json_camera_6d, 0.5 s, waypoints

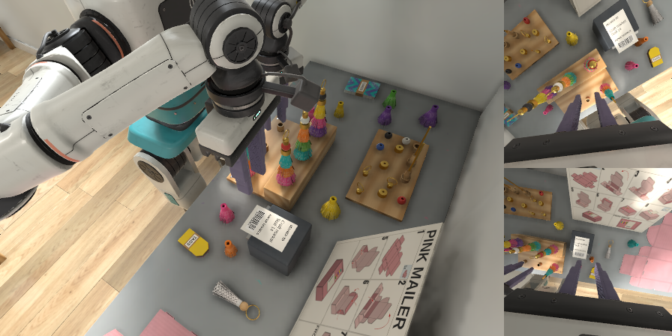R -1 14 524, 9 58 81, -51 72 -47, 33. L 54 -116 775, 9 58 81, -84 48 -26, 33. Base. Camera 773, -8 -59 -81
{"right": {"position": [-0.001, 0.014, 0.524], "rotation": [0.858, 0.364, -0.363, -0.505, 0.725, -0.468], "gripper": 0.033}, "left": {"position": [0.054, -0.116, 0.775], "rotation": [0.536, 0.657, -0.531, -0.840, 0.479, -0.255], "gripper": 0.033}, "base": [0.000, 0.000, 0.000]}

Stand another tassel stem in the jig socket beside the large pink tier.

{"right": {"position": [0.001, 0.013, 0.525], "rotation": [0.862, 0.363, -0.353, -0.500, 0.725, -0.474], "gripper": 0.033}, "left": {"position": [0.054, -0.117, 0.775], "rotation": [0.544, 0.651, -0.530, -0.835, 0.482, -0.265], "gripper": 0.033}, "base": [0.006, 0.000, -0.045]}
